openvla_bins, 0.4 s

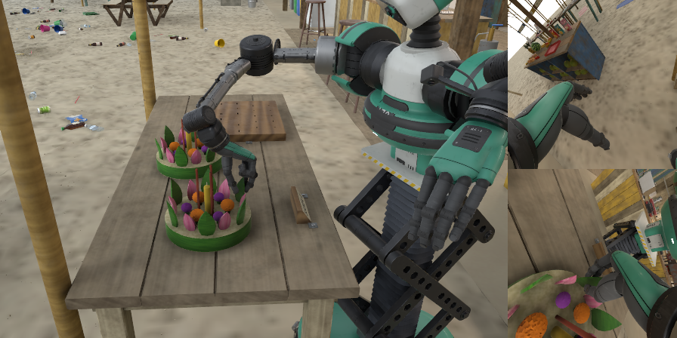R -36 49 1137, 8 98 20, 83 -18 52, 11, tips 15 33 125, 24 59 126, 7 59 125, -10 41 59, -21 40 54. L 259 67 602, 0 89 45, 73 -31 61, 96, tips 15 12 123, 21 -106 124, 4 -106 125, -13 -107 122, -28 -104 102. Base. Camera 612, 0 -89 -45

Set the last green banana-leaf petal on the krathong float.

129 121 125 128 128 128 55 128 127 128 128 130 128 128 130 128 128 126 131 128 127 130 128 128 128 128 128 128 255 128 128 128 128 128 128 128 128 128 128 128 128 128 128 128 128 128 128
